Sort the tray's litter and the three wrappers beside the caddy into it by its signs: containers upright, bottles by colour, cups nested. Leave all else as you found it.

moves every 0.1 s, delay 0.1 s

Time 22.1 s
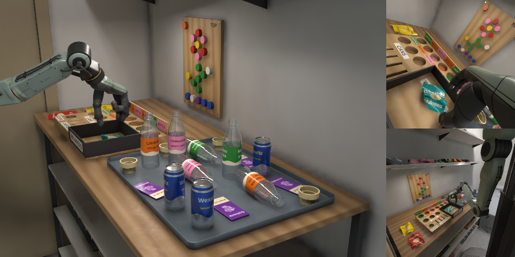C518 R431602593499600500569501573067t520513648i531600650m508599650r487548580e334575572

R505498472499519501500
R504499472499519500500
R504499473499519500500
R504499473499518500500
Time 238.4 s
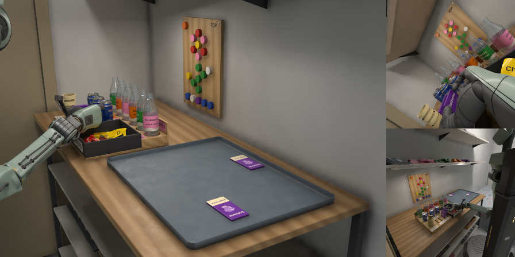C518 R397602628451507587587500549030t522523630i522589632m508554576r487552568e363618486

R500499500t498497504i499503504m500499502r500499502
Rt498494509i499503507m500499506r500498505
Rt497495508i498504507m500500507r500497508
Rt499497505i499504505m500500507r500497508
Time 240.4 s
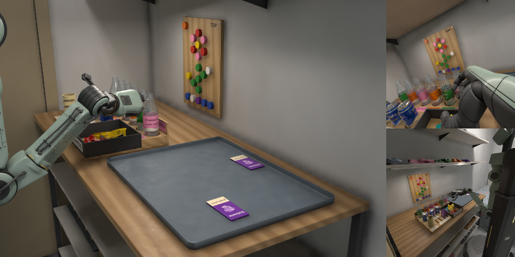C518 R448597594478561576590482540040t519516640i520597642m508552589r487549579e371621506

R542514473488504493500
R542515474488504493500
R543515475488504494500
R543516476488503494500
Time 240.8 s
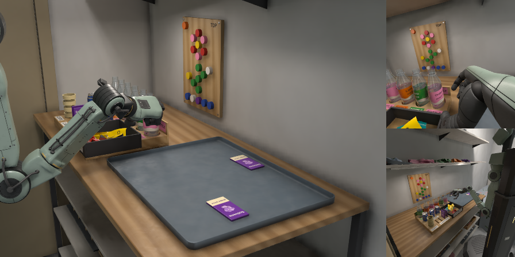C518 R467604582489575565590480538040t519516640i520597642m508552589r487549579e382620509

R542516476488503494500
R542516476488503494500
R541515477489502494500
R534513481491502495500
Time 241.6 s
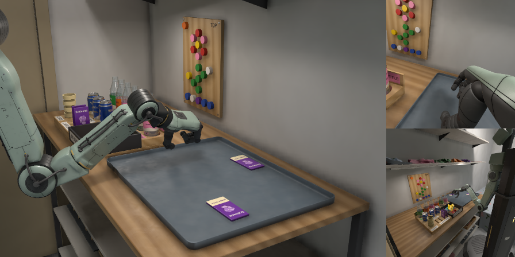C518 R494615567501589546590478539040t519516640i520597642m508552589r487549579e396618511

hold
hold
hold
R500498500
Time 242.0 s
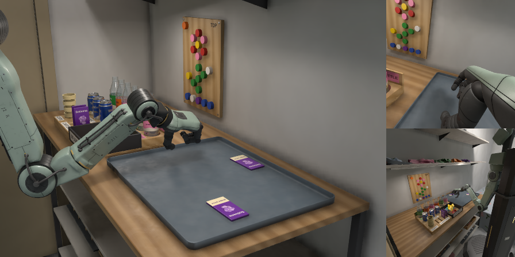C518 R493614567502589545590478539040t519516640i520597642m508552589r487549579e396618511

R500495500e501496500
R500489500e500489500
R500484500e500483500
R500479500e501480500
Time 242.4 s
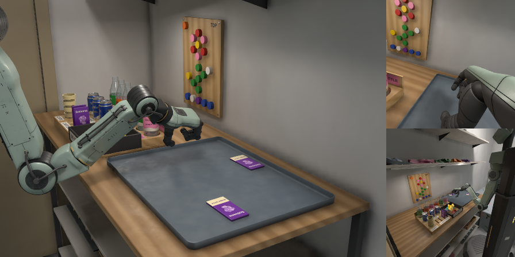C518 R494609567502589546590478538040t519516640i520597642m508552589r487549579e396614511

R500475500e503479500
R500476500e503479500
R500479500e501480500
R499481500e500480500
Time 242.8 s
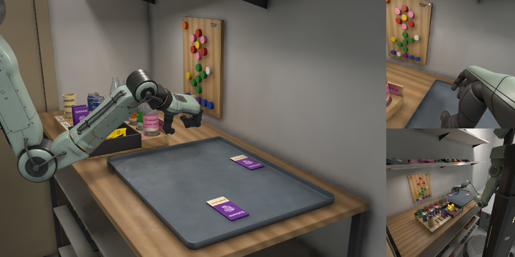C518 R494599567502589545590478539040t519516640i520597642m508552589r487549579e397604511

R499480500e500480500
R500480500e500480500
R500481500e500480500
R500481500e500480500
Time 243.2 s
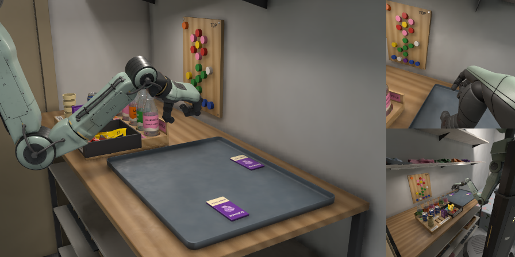C518 R493589567502589545590478539040t519516640i520597642m508552589r487549579e397595511

R500480500e500480500
R500480500e500480500
R500481500e500480500
R500481500e500480500
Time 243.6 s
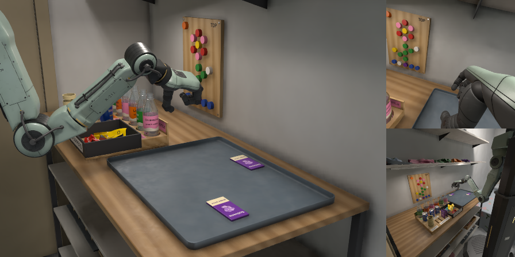C518 R493581567502589545590478539040t519516640i520597642m508552589r487549579e397586511

R500481500e500480500
R500480500e500480500
R500480500e500480500
R500483500e498481499
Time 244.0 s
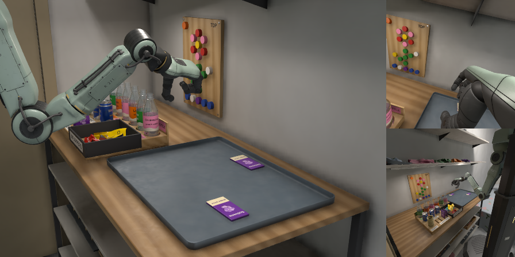C518 R493572567502589545590478539040t519516640i520597642m508552589r487549579e397578511

R500489500e496483499
R500495500e497490499
hold
hold
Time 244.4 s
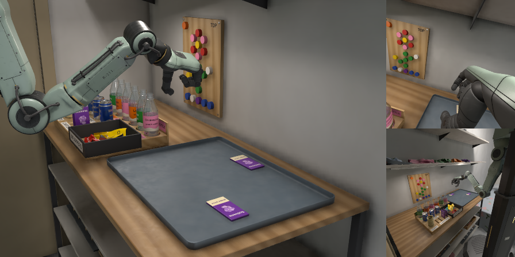C518 R493570567502589545590478539040t519516640i520597642m508552589r487549579e396573511

hold
hold
R504505488498499500500t500501499i499499499
R510512475496499500500t500501498i500499498
R514518465495499501500
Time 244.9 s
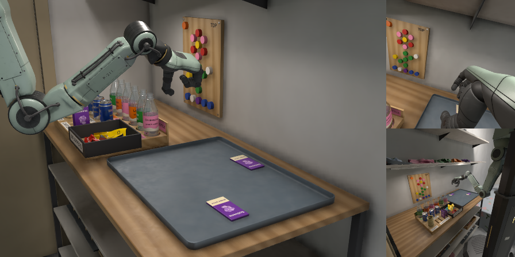C518 R495571563502590544589479540039t519516640i520596641m508552589r487549579e397573510

R517521458494499501500
R518522455493499500500
R517522455492498500500
R516522455493498500500
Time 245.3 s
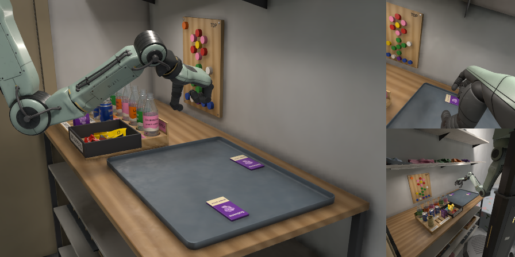C518 R502581544500594535589483543038t519517638i520596640m508552589r487549579e401572506

R517522455493499500500
R518522455493499501500
R517522455493498501500
R517523455493498500500
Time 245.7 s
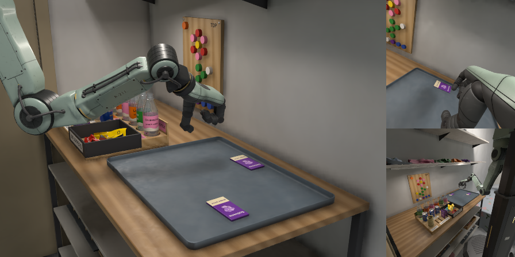C518 R511592521498597525587490548038t519517638i520596640m508552589r487549579e408569501

R517523456493499500500
R517522456493499500500
R517522455493498500500
R517524455493498500500
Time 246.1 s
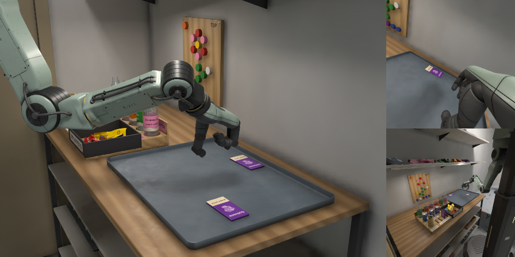C518 R517602503497599517586494551038t519517638i520596640m508552589r487549579e416566495

R517525456493499499500
R516526458494499499500
R515526461495499499500
R511523469496500499500
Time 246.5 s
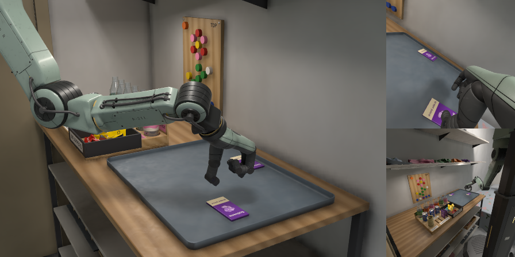C518 R526615482497600507584499553038t519517638i520596640m508552589r487549579e424560487

R507519479497500500500
R504510490
R501502498
hold
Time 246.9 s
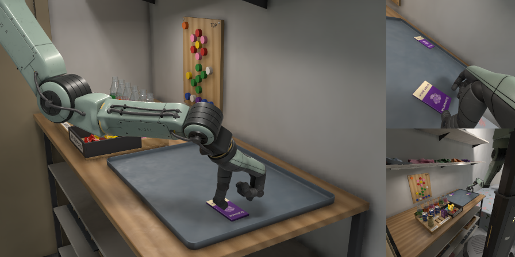C518 R528620476496600505584500554038t519517638i520596640m508552589r487549579e427557484

hold
R500504500499501499500
R500509500
R499511501499500499500
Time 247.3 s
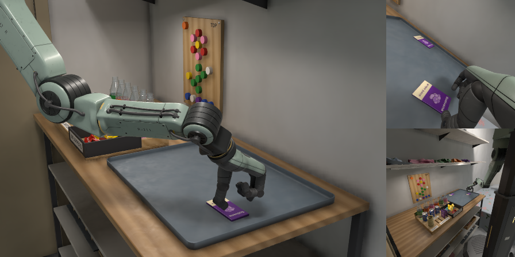C518 R528621475497600504585500553038t519517638i520596640m508552589r487549579e426558485

R500511501
R500512501
R500511500
R500508500
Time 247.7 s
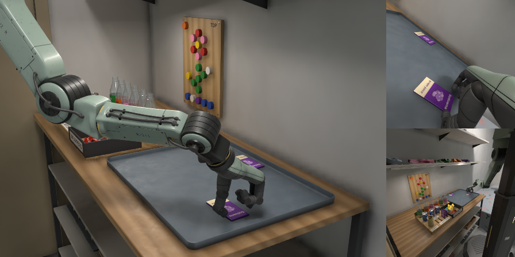C518 R528627476498600504585500553038t519517638i520596640m508552589r487549579e427558485

R500505500
R499505500
R500506500t501502497i501498497
R500508501t502505492i502495492
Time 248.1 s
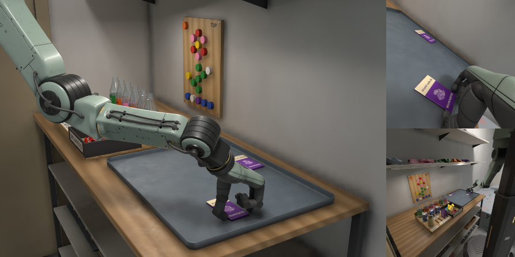C518 R528628476498600503585500553038t520517638i520596639m508552589r487549579e427557485

R500508501t502505492i502495492
R500507501t502505494i501495494
R500504500t500500502i500499501
R499502500t499501503i500497502m500500499r500500499
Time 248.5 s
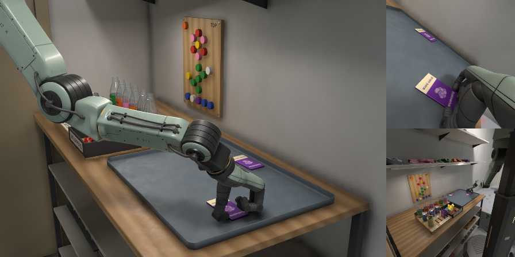C518 R528630476498600504585500553030t522522629i522591631m508552589r487549579e427557485

Rt499502503i500496501m500500497r500500497
Rt499503500i500496499m500500496r500500496
Rm500500496
Rm500500496r500500497
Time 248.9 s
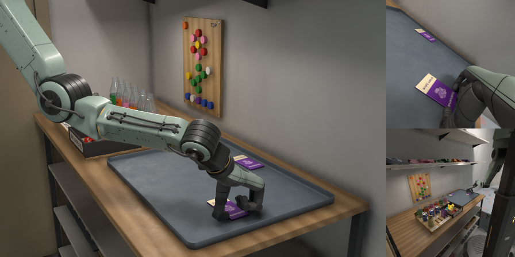C518 R528630476498600503585500553030t521522631i521590632m508552586r487549576e427557485

hold
Rt500503500m500500497r500501497
hold
hold
R499500500m500501499
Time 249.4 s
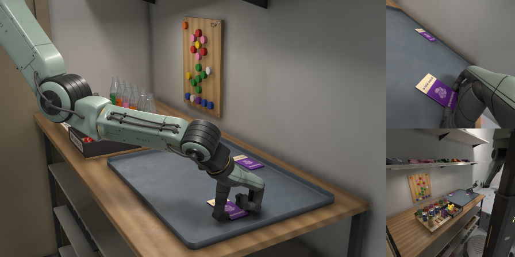C518 R528630476498600503585500553030t521523631i521590632m508552582r487550572e427557485

R499496500m500501498r500501499
R500491500t499501500i500498499r500501498
R500488500m500499500r500500499
R500484500r500499501
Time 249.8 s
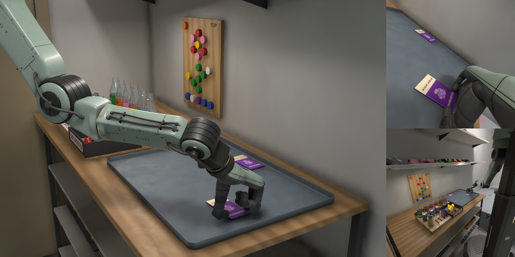C518 R528626476498600503585500553029t521523631i522589632m508553580r487551571e426558485

R500481500t500501499m500500502
R500476500
R499472501r500500501
R492468510
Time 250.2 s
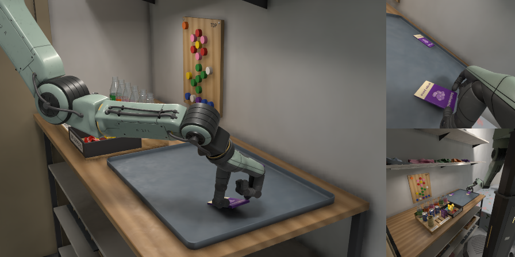C518 R527618476499600503585499553029t521523631i522589632m508553582r487550572e425559485

R485467521499500500500
R477472532498499500500
R471478539498499500500
R469483542498499500500
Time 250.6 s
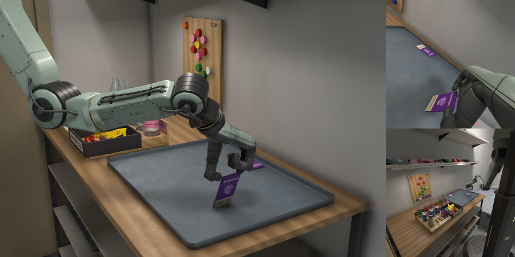C518 R518603489500600501585500553030t521523631i522589632m508553582r487550573e415565493

R468486543497499501500
R468488543498499501500
R468489543498499500500t501502500
R467490543498499500500
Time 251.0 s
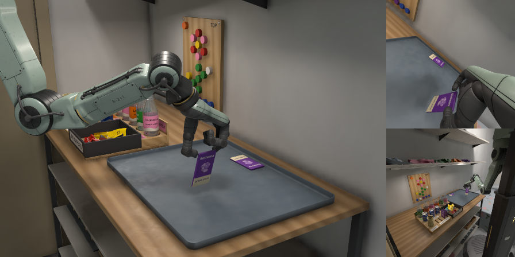C518 R506598505500600497584502554030t521523631i522589632m508553582r487550573e402571502

R467490543498498501500
R467490543498498500500
R467490543498499500500
R467490543498499500500t500501499
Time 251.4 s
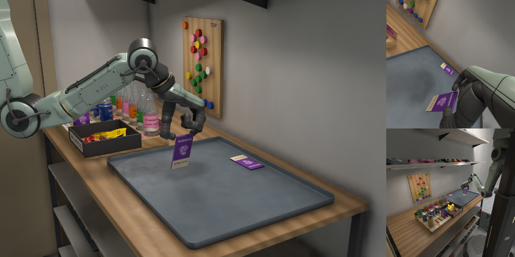C518 R489593526501600492583504556029t521523631i522589632m508553582r487550573e390574507

R468490543
R467490542499499500500
R467490542499499500500
R468490542499498500500
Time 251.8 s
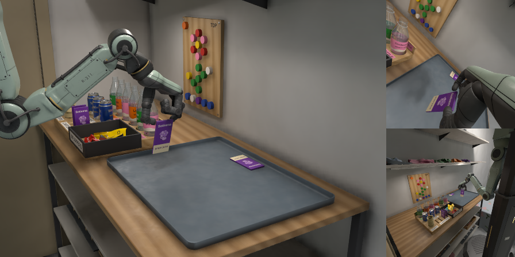C518 R476588542502599489583504556029t521523630i522589632m508553582r487550573e381575509

R467490543499498500500
R467490543499499500500
R467491542499499500500
R468491541500499499500
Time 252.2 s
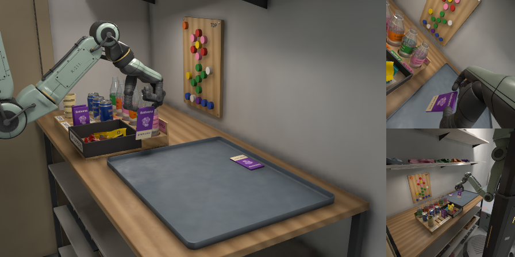C518 R461584561504599487582505557030t521523630i522589632m508553582r487550573e378576510

R469491541500499499500
R468491541
R467491542500499500500
R467491542
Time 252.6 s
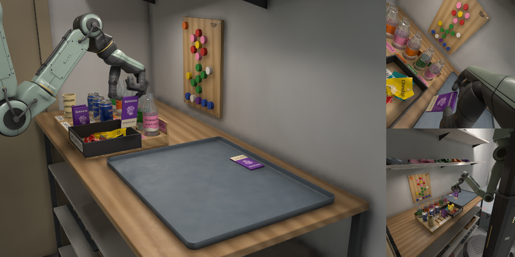C518 R447580580506599486581503558030t521523630i522589632m508553582r487550573e379575515

R467491542500500500500
R467492542500500499500
R467492542501500499500
R467492542501500499500
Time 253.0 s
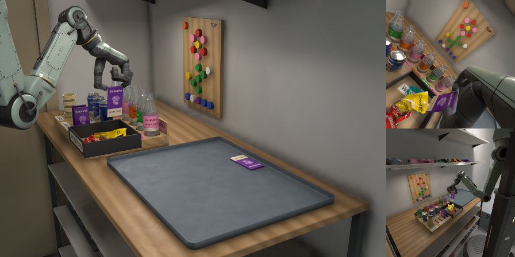C518 R432576598508599486581502558030t521523630i522589632m508553582r487550573e380573527

R466492542500501499500
R466493542
R466494542501501500500
R466494541501501499500
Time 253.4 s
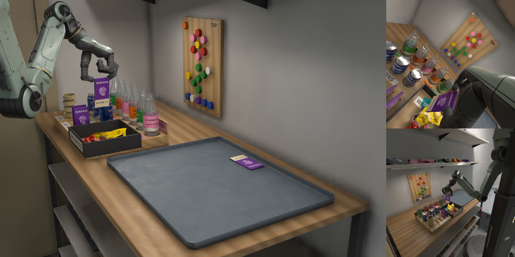C518 R415572620510599486582500557030t521523630i522589632m508553582r487550573e378570541

R465495541500501499500
R464497540500502499500
R463501539499502499500
R465513535496503498500
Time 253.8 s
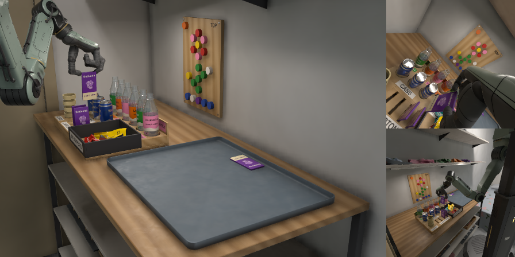C518 R401571635511598485584499554030t521523630i522589632m508553582r487550573e371563556

R468526528494503497500
R475539515492502496500
R483547504491502495500
R490543499493502496500
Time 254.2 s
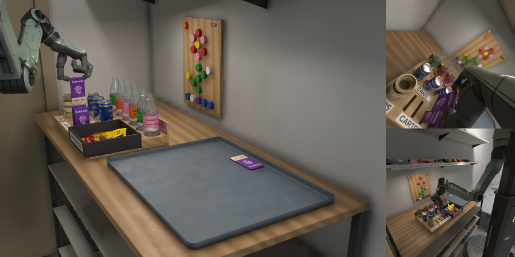C518 R388584645516595472586500551030t521523630i522589632m508553582r487550573e365559562

R494531499496500497500
R496517500498500499500
hold
hold
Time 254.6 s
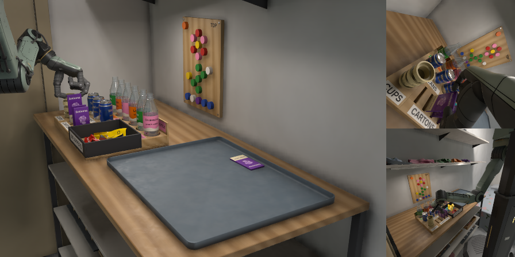C518 R385596645520592466587500549030t521523630i522589632m508553582r487550573e363559562

hold
R502500500501500501500
R503500500502500502500
R503502500503500503500
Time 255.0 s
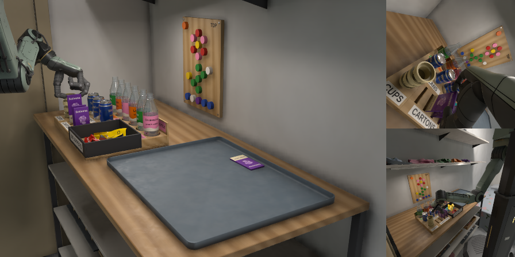C518 R386596645518593467587500549030t521523630i522589632m508553582r487550573e364559562

R502503500
R502503499501500501500
R503504499
R503504499
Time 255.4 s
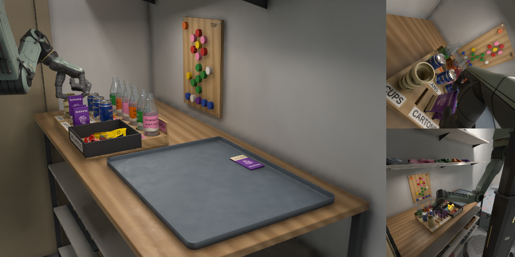C518 R387597645516594470587501550030t521523630i522589632m508553582r487550573e365560560

R502503499
R502503499
R501503499
R500503499
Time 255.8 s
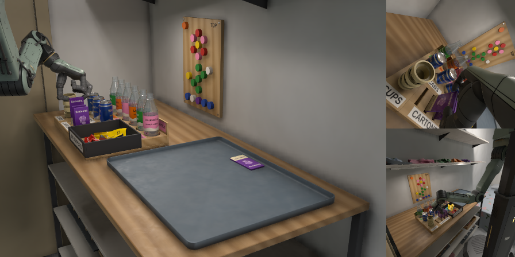C518 R388599644516594470587501550030t521523630i522589632m508553582r487550573e366561559

R499503500
R498504501
R498503501
hold
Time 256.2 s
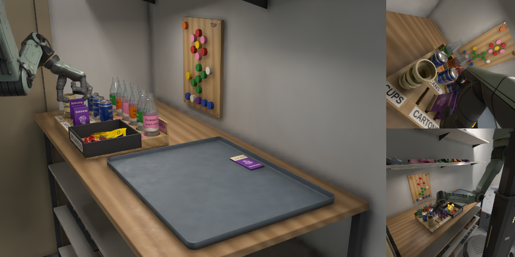C518 R387601644516594470587501549030t521523630i522589632m508553582r487550573e365561559

R500500500
hold
hold
R500504500
R500507500
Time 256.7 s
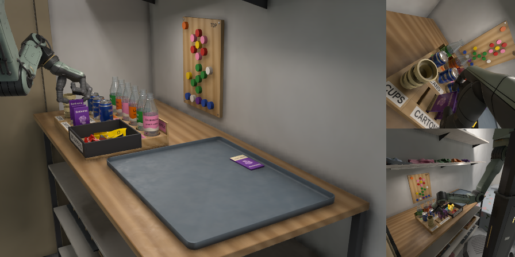C518 R387601645516594470587501550030t521523630i522589632m508553582r487550573e365561559

R500508500
R500508500
Rt500501500i500499500
R500500499t500500501i500500501
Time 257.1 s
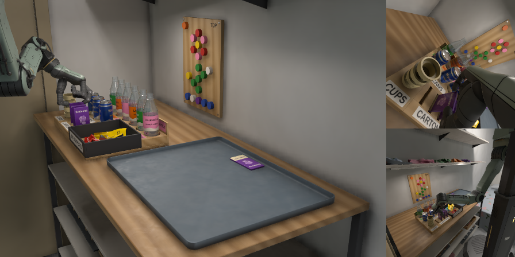C518 R387605645516594470587501549030t521523630i522589632m508553582r487550573e365561559

Rt500499502i500501502
R500499500t498498503i499502503
Rt498496506i499504506m500500502r500499502
Rt498495508i498504507m500499505r500499504
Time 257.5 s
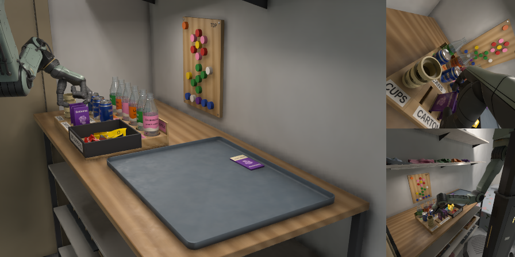C518 R387604645516594470587501550033t520521634i521592635m508553582r487549573e365561559

Rt498496506i499504506m500499506r500499505
Rt500497503m500500505r500500504
Rr500500503
R500496500
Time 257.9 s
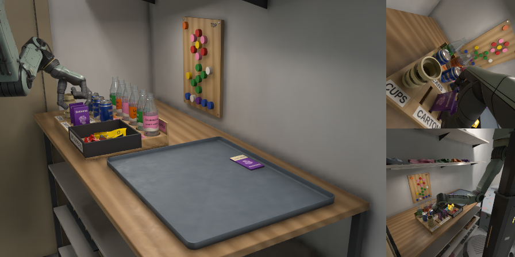C518 R387604645516594470587501550039t519516640i520596641m508553589r487549579e365561559

R500490500i500501500m500500501
R503481498
R508473492500500501500
R516470485500500502500
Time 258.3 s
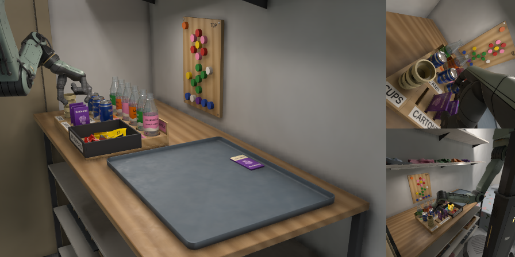C518 R389596643515594470587502550040t520516640i520597641m508553589r487549579e366561559

R526475475500500503500
R534482467499501503500t500501499i500499499
R538487464499501503500
R539492463i500499499
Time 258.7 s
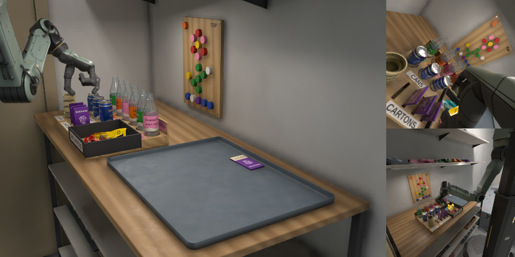C518 R405587628510595471587506549039t519517639i520596640m508553589r487549579e372566551

R539495463500500502500
R539495464500500502500
R540496464501500502500
R540498464
